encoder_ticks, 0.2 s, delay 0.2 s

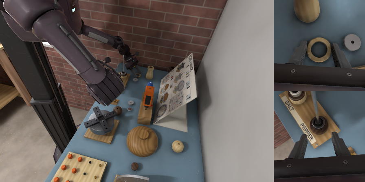R joints 43 21 -125 108 29 -60 60, 255 78 94, 47 39 -79, 64 -77 0, 50. L joints -12 24 0 81 -40 -21 8, 449 259 17, 50 -36 -78, -58 -82 0, 51. Torso joints 946. Base. Camera 294 -651 680, 13 73 -67, 99 -11 8
2533,2287,630,3272,2383,1361,2725,50,1908,2319,2052,2975,1595,1811,2141,51,946,0,0,2048

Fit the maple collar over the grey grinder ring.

2545,2299,627,3289,2389,1355,2728,50,1900,2314,2069,3000,1580,1794,2148,46,946,0,0,2048
